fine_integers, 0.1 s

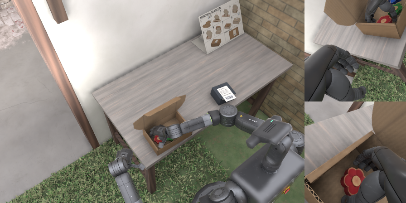R 558 185 799, 0 0 -100, 96 29 0, 70, tips 15 4 124, 21 88 126, 4 89 125, -13 90 121, -28 92 108. L 496 419 911, 0 0 -100, -77 64 0, 40, tips 15 -19 124, 21 -74 125, 4 -74 126, -12 -75 121, -28 -77 109. Base. Camera -1 580 2153, 49 -32 -81, -59 -81 -3
55829,18487,79906,18663,25233,-20,6964,1504,406,12425,2114,8840,12555,367,8899,12543,-1257,8960,12150,-2804,9205,10825,49635,41926,91098,-13291,28456,43,3980,1523,-1925,12426,2065,-7370,12542,381,-7441,12557,-1215,-7480,12122,-2752,-7679,10917,0,0,0

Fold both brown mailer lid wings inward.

55489,18540,82219,18659,25234,-22,6187,1503,1006,12425,2114,8340,12555,367,8299,12543,-1257,8360,12150,-2704,8405,10925,50556,41237,91996,-14343,28411,-1009,3847,1523,-2025,12426,2060,-7343,12526,384,-7404,12546,-1215,-7080,12122,-2752,-7279,10917,17,0,3
